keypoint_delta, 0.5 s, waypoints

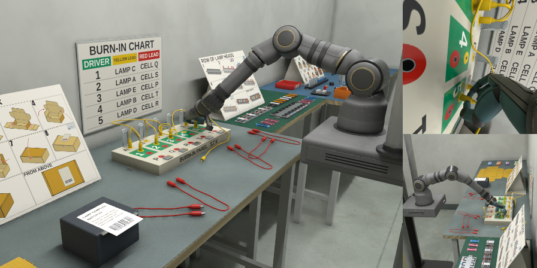R -11 449 1458, 24 65 72, -95 0 32, 3, tips 14 28 90, 16 49 93, 6 38 53. Base. Camera 499, 1 32 95, 100 -2 0

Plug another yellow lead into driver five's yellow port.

R501502500510499497489499504t500494500i499510498m500499507
